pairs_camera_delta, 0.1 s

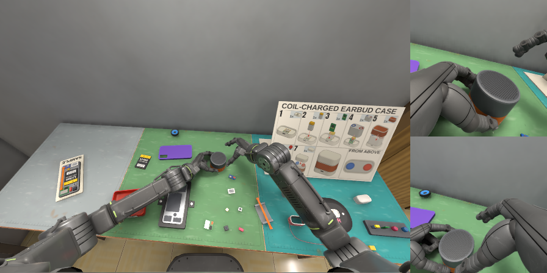R 90 64 640, -57 48 67, 11 -76 64, 79, tips 13 -7 104, 20 82 106, 5 86 105, -8 34 56, -17 33 51. L 40 113 704, 86 25 44, 10 77 -63, 56, tips 13 -6 105, 20 -76 106, 5 -73 105, -8 -36 47, -18 -35 42. Base. Camera 1438, 0 -64 -77

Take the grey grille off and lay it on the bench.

R: position x=-4 y=+3 z=+6 grip=-1 thumb thumb_x=+0 thumb_y=+1 thumb_z=+0 index index_x=+0 index_y=+4 index_z=-1 ring ring_x=+0 ring_y=+0 ring_z=+0 little little_x=+0 little_y=+0 little_z=+0 | L: position x=+0 y=+0 z=+0 rotation rx=-0.1 ry=+0.0 rz=+0.0 grip=-15 thumb thumb_x=+4 thumb_y=-44 thumb_z=-14 index index_x=-1 index_y=+23 index_z=-2 middle middle_x=+0 middle_y=+22 middle_z=-5 ring ring_x=+0 ring_y=+1 ring_z=+1 little little_x=+0 little_y=+0 little_z=+0 | base forward=+0 left=+0 turn_left=+0.0
